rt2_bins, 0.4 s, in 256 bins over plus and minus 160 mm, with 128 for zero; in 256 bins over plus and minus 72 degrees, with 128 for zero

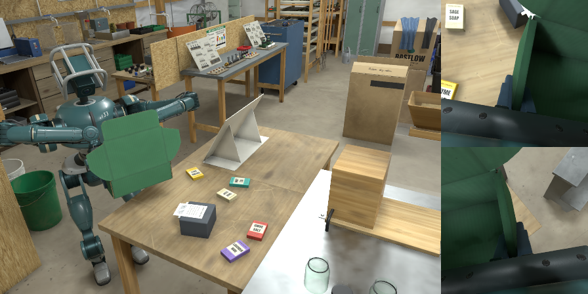R 506 -60 959, 51 1 -86, 1 -100 0, 9. L 496 180 957, 49 0 -87, 1 -100 0, 9. Base. Camera 1719 -264 1696, -76 46 -46, 53 85 -4

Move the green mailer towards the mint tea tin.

0 128 128 128 128 128 128 245 128 128 128 128 128 128 245 160 114 151
